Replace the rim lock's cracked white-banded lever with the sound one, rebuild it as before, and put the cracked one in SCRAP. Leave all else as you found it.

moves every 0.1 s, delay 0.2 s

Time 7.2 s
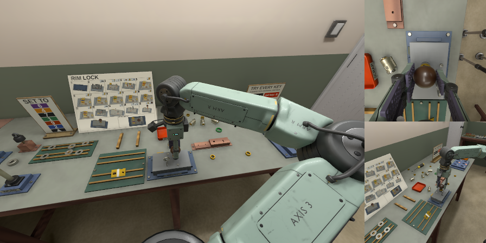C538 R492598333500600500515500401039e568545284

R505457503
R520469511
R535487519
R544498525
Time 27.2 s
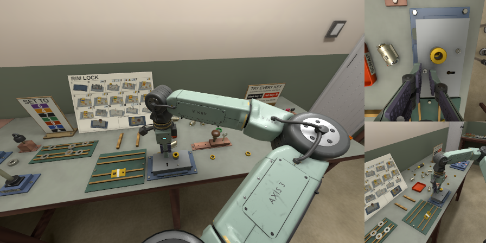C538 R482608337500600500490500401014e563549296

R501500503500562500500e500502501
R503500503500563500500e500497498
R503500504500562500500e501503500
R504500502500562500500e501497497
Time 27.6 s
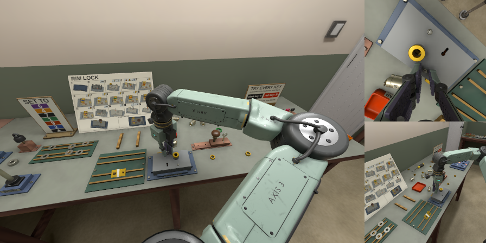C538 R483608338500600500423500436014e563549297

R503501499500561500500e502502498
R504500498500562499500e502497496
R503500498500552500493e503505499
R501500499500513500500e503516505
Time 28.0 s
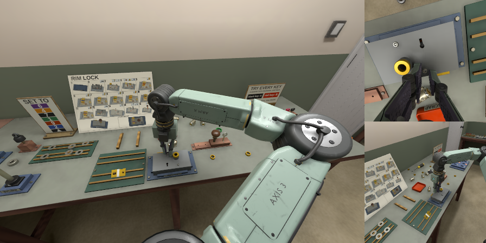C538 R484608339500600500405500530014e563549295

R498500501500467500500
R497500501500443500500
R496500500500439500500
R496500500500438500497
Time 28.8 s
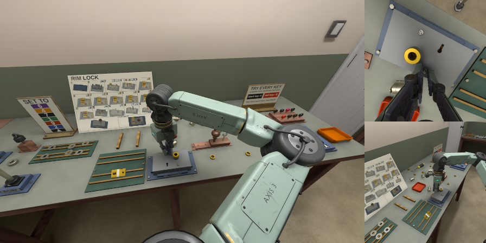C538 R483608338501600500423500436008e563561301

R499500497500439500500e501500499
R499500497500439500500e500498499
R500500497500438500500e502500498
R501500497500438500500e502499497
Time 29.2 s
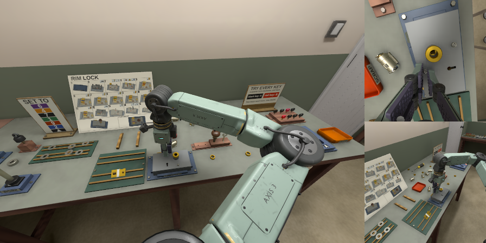C538 R482608337500600500513500401008e564561300

R501500497500439500500e502501498
R502500497500438500500e501497497
R502500498499439500500e503499497
R503500499499439500500e501497497
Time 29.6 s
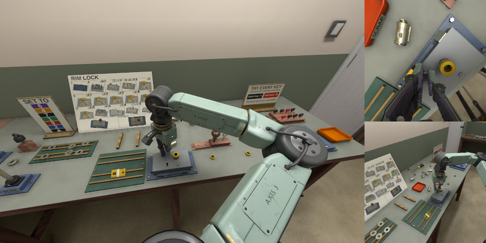C538 R483608336500600501580500439008e564561300

R503500500500438500500
R503500500500439500500e502501498
R502500501500447500506e501498498
R500500501500488500500
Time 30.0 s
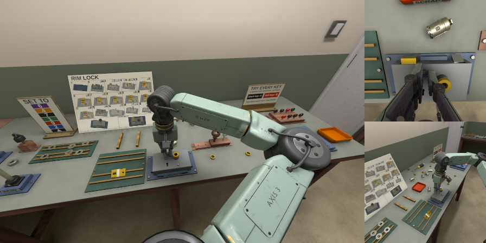C538 R484608336500600500594500534008e565562298

R498500501500533500500
R497500500500556500500
R497500499500561500500
R497500499499561500500e495472492
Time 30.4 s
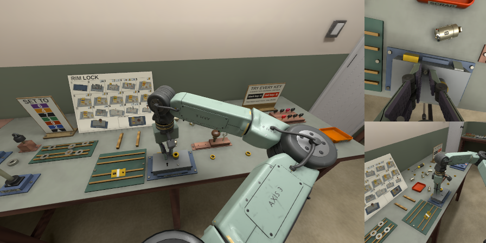C538 R484608336500600500599500511014e565556297

R497499500500561500500e497486497
R498500501500561500500
R498500503500562501500e499501502
R499500503500561500500e499501502
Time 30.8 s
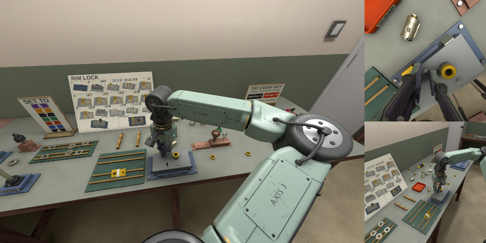C538 R482608336500600500571500429014e563549295

R499500503500561500500e499505504
R500500503500562500500e498498501
R500500503500562500500e500501501
R501500503500562500500e499497499
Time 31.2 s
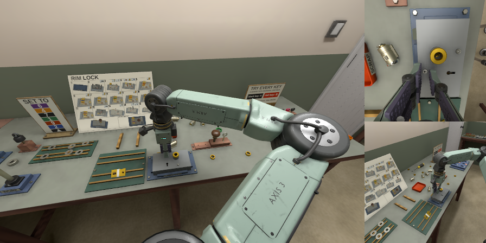C538 R482608337500600500491500400014e563549296

R501500504500561500500e500502501
R502500504500561500500e500497499
R503500503500561500500e501501500
R504500501500562500500e501497497
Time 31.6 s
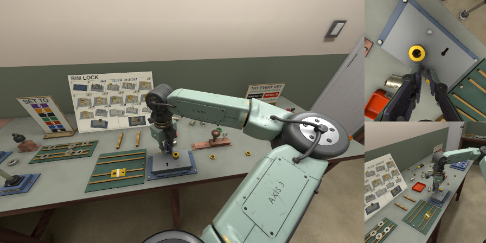C538 R483608339500600500417500444014e563549296

R504500500500561500500e503502497
R504500498500561500500e503503497
R503500498500557500500e503504498
R502500499500537500500
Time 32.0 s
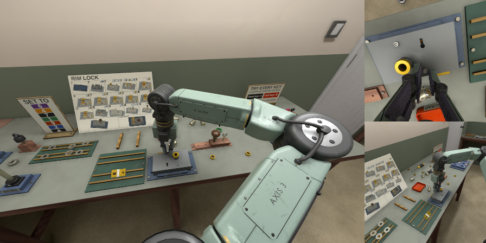C538 R484608339500600500405500530014e564549295

hold
hold
hold
R498500500500475500493
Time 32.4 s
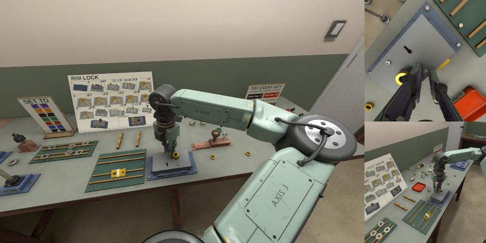C538 R485608338500600500420500560014e564549294

R497500501500451499500e501521511
R496500501500439500500
R497500500500440500500
R496500500500438500500
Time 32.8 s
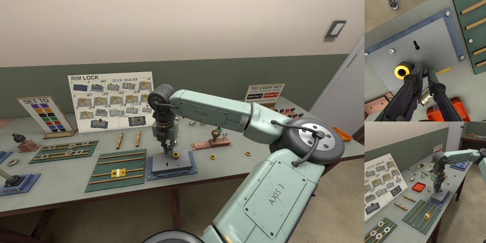C538 R484608339500600500400500508009e564556298

R497500499500438500497e498507505
R497500498500439500500e499502502
R497500498500438501500e500500500
R498500497500439501500e501501499
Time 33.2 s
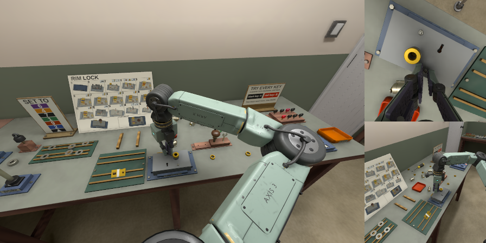C538 R483608338501600500424500435008e563561300

R498500497500439501500e501503500
R499500497500439500500e501500499
R500500497500439500500
R501500497500438500500e502499497
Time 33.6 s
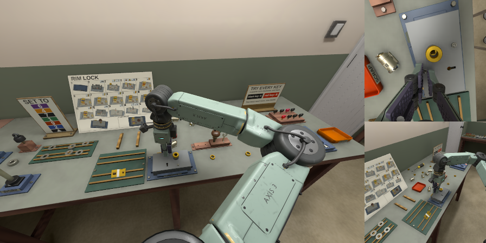C538 R482608337500600500513500401008e564561300

R501500497500439500500e503500497
R502500497500439500500e503495495
R503500498499439500500e503500497
R503500499499439500500e502495496
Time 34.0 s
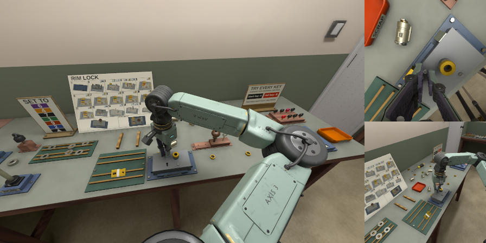C538 R483607336500600501580500439008e564561300

R503500499500438500500
R503500500500439500500e502501498
R503500501500446500506e501499498
R501500501500487500500
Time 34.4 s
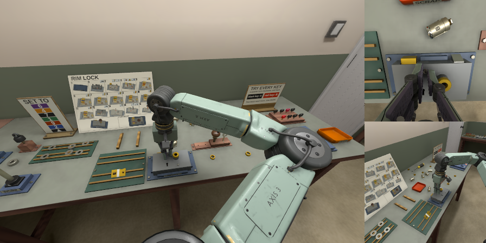C538 R484608336500600500597500523008e565561298

R498500501500533500500
R497500500500557499500
R497500500500561500500e496472492
R497500499500562500500
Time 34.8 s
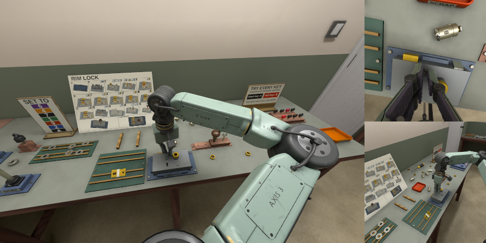C538 R484608336500600500597500523010e565558297

R497499500500561500500e497489498
R497500502500562501500e497497501
R498500503500562501500e499502502
R499500503500561500500e499502503
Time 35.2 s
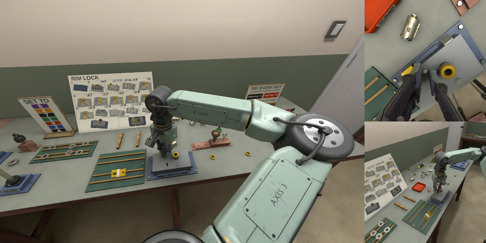C538 R483608336500600500578500438014e563549295

R499500503500561500500e499502503
R499500503500561500500e499499501
R500500503500561500500e499498500
R501500503500562500500e499499500
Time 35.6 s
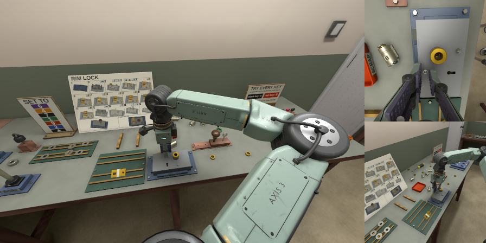C538 R482608337500600500501500400014e563550296

R502500503500561500500e500500500
R502500504500561500500e501505502
R503500504500561500500e501501500
R503500501500561500500e502502499
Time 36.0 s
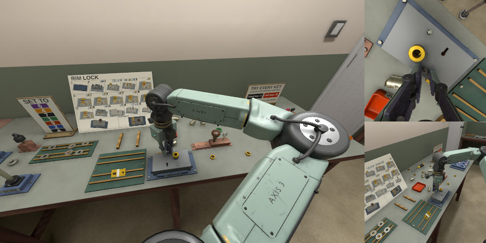C538 R483608338500600500423500436014e563549296

R504500499500561500500e501497496
R504501498500562500500e502501497
R503500498500554500493e502501497
R500500499500512500500
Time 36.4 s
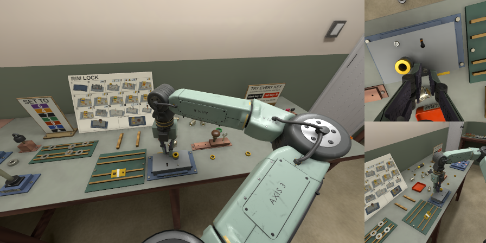C538 R484608339500600500405500531014e564549295

R498500501500467500500
R497500501500444500500
R497500500500439500500
R497500499500438500497
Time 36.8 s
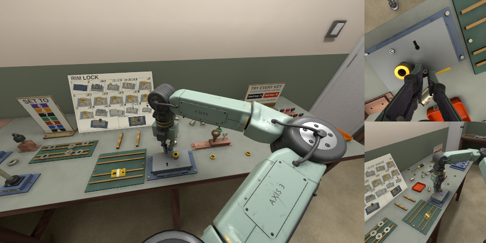C538 R484607339500600500402500519008e564552296

R497500499500438500500e500513506
R497500498500438500500e500506503
R498500498500439500500e500504502
R498500497500438500500e501499499
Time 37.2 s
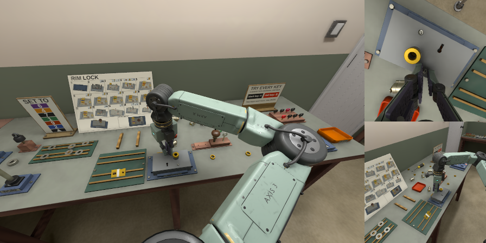C538 R483608338500600500431500427008e563560301

R499500497500439500500
R500500497500440500500e501499498
R500500497499439500500e502502499
R501500497500438500500e502498497
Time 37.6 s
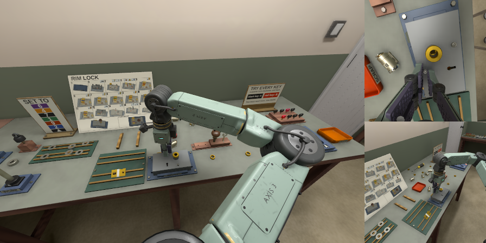C538 R482608337500600500502500400008e564561301

R502500497500439500500e502502498
R502500498500439500500e502496496
R503500498499440500500e502499497
R503500499500438500500e502496496
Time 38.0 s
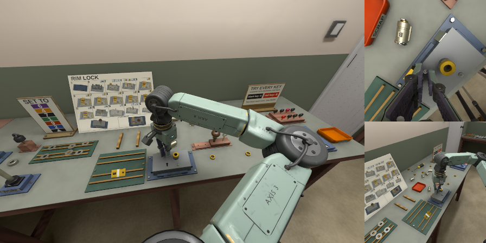C538 R483607336500600500585500447008e565561299

R503500500500439500500e502501498
R503500500500438500500e501502499
R503500501500447499506e500498499
R500500501500489499500
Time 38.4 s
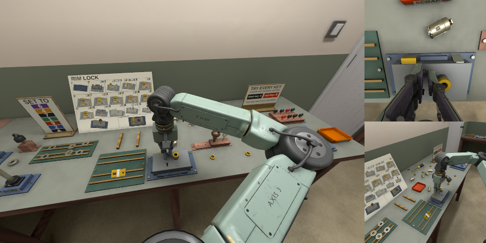C538 R484608336499600500597500524008e565561298

R498500501500533500500
R497500500500556500500e497475493
R497500499500562500500
R497500499500561500500e497481494
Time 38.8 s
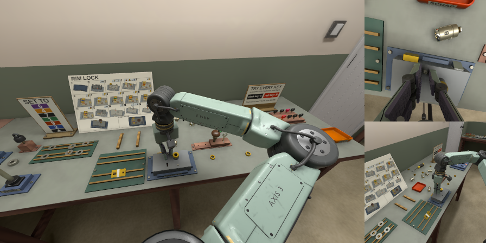C538 R484608336500600500598500522014e565558297

R497500500500562501500e498492498
R497500502500562501500e498498501
R498500503500561500500e498498502
R499500503500562500500e499503503
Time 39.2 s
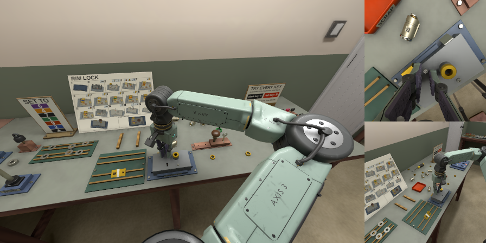C538 R483608336500600500579500438014e564550295

R499500503500561500500e499499501
R499500503500561500500e499501502
R500500503500562500500e499497500
R501500503500562500500e501501500
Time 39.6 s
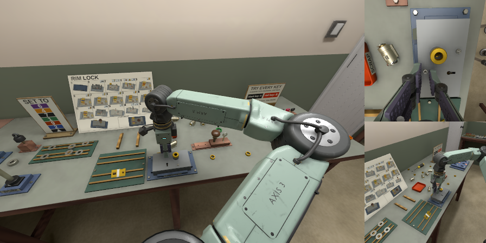C538 R482608337500600500491500400014e563549296

R502500503500562500500e500499499
R502500504500561500500e501504501
R503500504500561500500e500499499
R503500502500562500500e502502499
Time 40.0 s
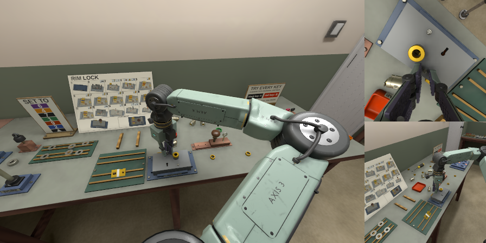C538 R483608338500600500423500436014e563549296

R504500499500562500500e502497496
R504500498500562500500e503502497
R504500498500557500500e502498496
R502500499500536500500e500496497
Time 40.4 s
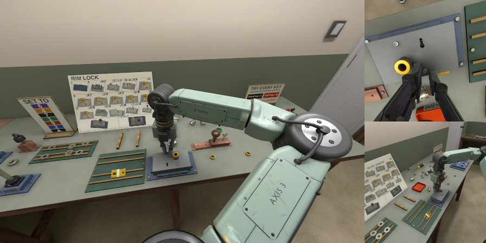C538 R484608339500600500402500520014e563549296

hold
hold
R500500500500500500500
hold
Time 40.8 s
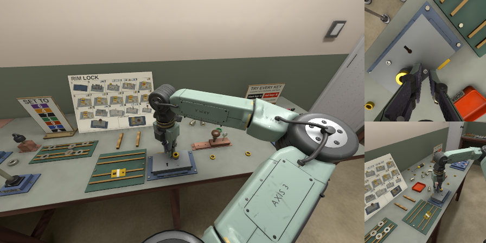C538 R485608338500600500420500559014e564548294

hold
R498501501500475500493
R497501501500450500500
R497500501500440500500
R497499500500440500500
R496500499500438500500
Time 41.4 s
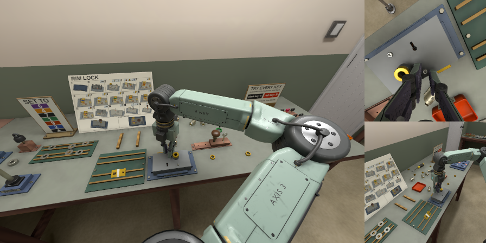C538 R484608339500600500402500518014e564554297

R496500498500438500500
R497500498500439500500e500506503
R498500497500439500497
R498500497500439500500e500497499
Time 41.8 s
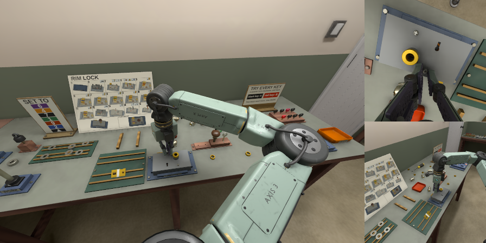C538 R483608338500600500424500435008e563561301

R499500497500437500500
R500500497500439500500e502497497
R501500497500439500500e502501498
R501500497500439500500e502500498
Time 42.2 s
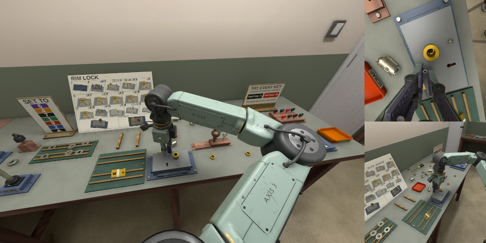C538 R482607337500600500503500400008e564561301

R502500497500439500500e501500498
R502500498500438500500e502499497
R503500499500439500500e502500497
R503500499500438500500e501498497
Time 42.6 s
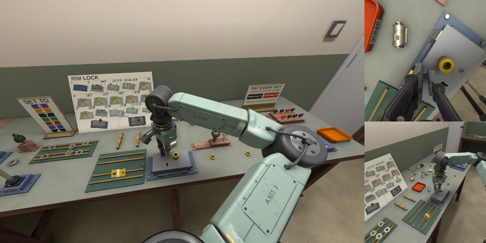C538 R483608336500600500579500438008e565561299

R503500500500439500500e502498497
R503500501500438499500
R503500501500447499506
R500500501500487500500
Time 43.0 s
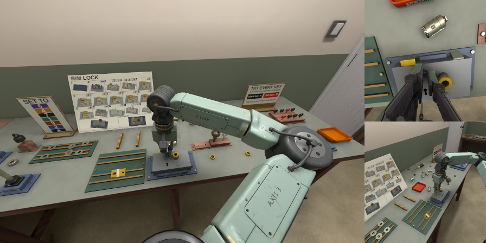C538 R484608335499600500597501523008e565562299

R498501501500532500500
R497500500500556500500e497475494
R497500499500562500500
R497500499500562500500
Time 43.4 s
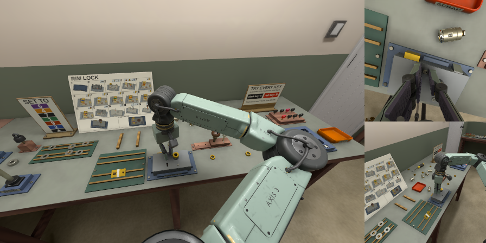C538 R484608336500600500594500533014e565562299

R497500500500561500500
R498500502500561500500e497482495
R498500502500561501500e498492498
R498500503500562501500e500503502
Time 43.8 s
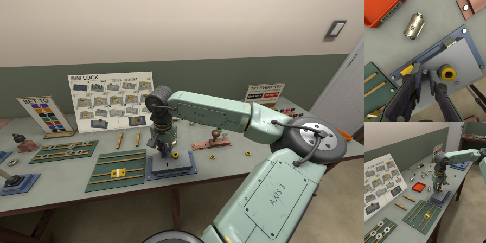C538 R483608336501600500579500438014e563549296

R499500503500560500500e499500502
R500500503500561500500e499501502
R500500503500562500500e499497500
R501500504500561500500e500502501
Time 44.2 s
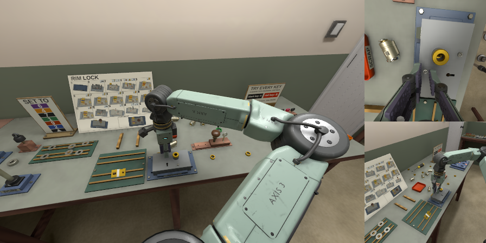C538 R482608337500600500501500400014e563549296

R502500504500560500500e499499500
R502500503500561500500e501504501
R503500503500562500500e500498498
R503500501500561500500e502503499
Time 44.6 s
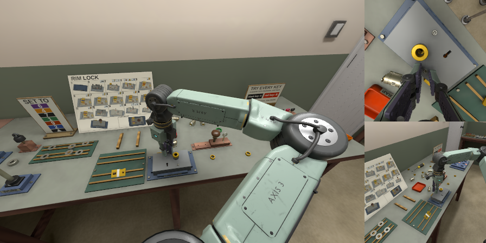C538 R483608338500600500431500427014e563549296

R504500500500562500500e502497496
R504500498500562500500e503501497
R503500498500554500493e502498496
R500500499500512500500
